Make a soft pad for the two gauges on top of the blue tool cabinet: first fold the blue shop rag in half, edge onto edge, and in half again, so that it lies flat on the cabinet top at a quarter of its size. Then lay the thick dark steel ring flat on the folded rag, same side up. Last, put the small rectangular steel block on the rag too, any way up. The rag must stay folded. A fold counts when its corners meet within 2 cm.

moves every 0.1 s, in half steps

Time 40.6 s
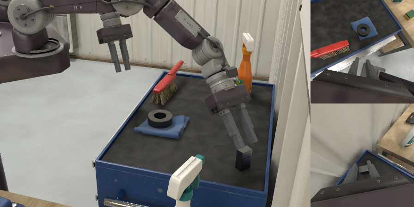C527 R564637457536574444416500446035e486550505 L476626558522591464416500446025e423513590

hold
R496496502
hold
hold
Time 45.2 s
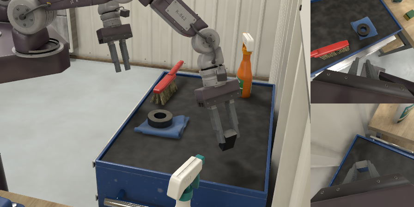C527 R553639468525592470408512462035e483541501 L476626558522591464416500446025e423513590

R460500535536516503500
R461498537534514506500
R462498535534514506500
R464500535536514503500
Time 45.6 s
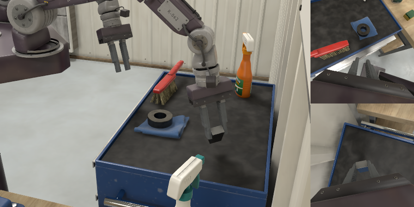C527 R545640475519598491404517477035e481538497 L476626558522591464416500446025e423513590

R462500535536514503500
R462498535534514506500
R463498537534516506500
R465498537536516503500
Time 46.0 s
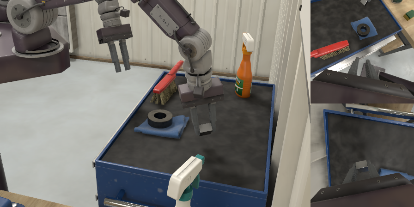C527 R538641482516598514402518492035e479537492 L476626558522591464416500446025e423513590

R464496535536514503500
R464496535536514505500
R462496535534514506500
R464496535534514506500
